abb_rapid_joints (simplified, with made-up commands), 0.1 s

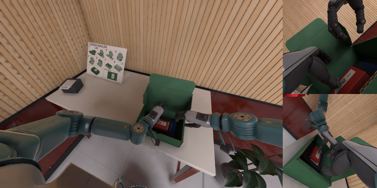R joints 102 41 -126 106 -1 5 67, 475 -60 906, 25 31 -92, 10 94 34, 34, tips 15 22 124, 21 71 126, 4 72 125. L joints 47 33 -84 108 -36 -62 91, 519 53 863, 63 -16 -76, -74 18 -65, 65, tips 16 -8 121, 21 -88 125, 4 -88 125. Torso joints 304. Base. Head 22 44. Camera 145 30 1364, 67 27 -69, 37 -93 0
T_ROB_R: MoveAbsJ [101.6,40.9,-125.8,105.8,-1.1,5.4,67.3], v10, fine, tool0;
T_ROB_R: g_MoveTo 34.2;
T_ROB_R: Set_thumb [15.3,22.4,124.1];
T_ROB_R: Set_index [20.7,71.3,125.7];
T_ROB_R: Set_middle [4.4,71.9,125.2];
T_ROB_L: MoveAbsJ [46.8,32.6,-83.6,108.5,-36.4,-61.7,91.4], v10, fine, tool0;
T_ROB_L: g_MoveTo 65.0;
T_ROB_L: Set_thumb [16.0,-8.3,121.0];
T_ROB_L: Set_index [21.4,-88.2,125.2];
T_ROB_L: Set_middle [4.2,-88.4,125.4];
Set_torso [304.3];
Set_base [0.0,0.0,0.0];
Set_head [21.6,43.9];

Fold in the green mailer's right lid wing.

T_ROB_R: MoveAbsJ [101.7,40.8,-125.8,105.6,-1.0,5.6,67.4], v10, fine, tool0;
T_ROB_R: g_MoveTo 34.4;
T_ROB_R: Set_thumb [15.3,22.3,124.1];
T_ROB_R: Set_index [20.6,71.4,125.7];
T_ROB_R: Set_middle [4.4,72.4,125.2];
T_ROB_L: MoveAbsJ [46.4,32.5,-83.9,107.7,-36.9,-61.3,91.9], v60, fine, tool0;
T_ROB_L: g_MoveTo 80.3;
T_ROB_L: Set_thumb [14.3,6.7,119.8];
T_ROB_L: Set_index [21.4,-88.4,125.2];
T_ROB_L: Set_middle [4.2,-87.7,124.6];
Set_base [0.0,0.1,0.0];
Set_head [21.5,43.9];
